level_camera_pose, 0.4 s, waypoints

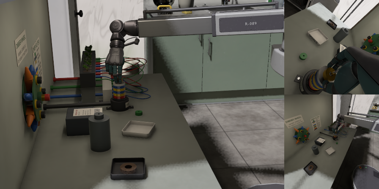R -114 545 1754, -1 100 1, -11 1 -99, 34, tips 15 23 122, 24 72 123, 6 72 123, -8 32 78, -18 32 70. Camera 1486, -1 33 94, 100 2 0
R472636689499600501489501401034t500500500i500500500m500500500r500500500l500500500

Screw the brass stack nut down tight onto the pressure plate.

R472636689500600500506500400011t502519495i499490498m500490497r500499497l501500497
